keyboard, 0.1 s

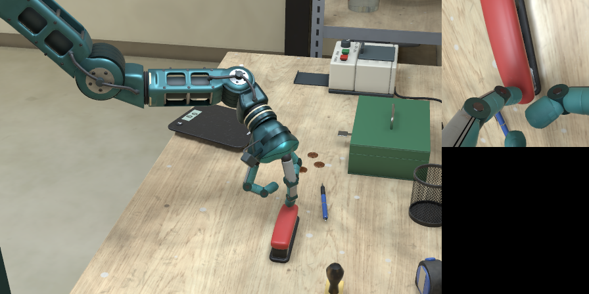R 111 751 1110, 27 93 -26, -46 36 81, 10, tips 0 -1 153, 17 10 112, -17 10 112. Camera 809, -1 49 87, 100 3 0

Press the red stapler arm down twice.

> d1 r11
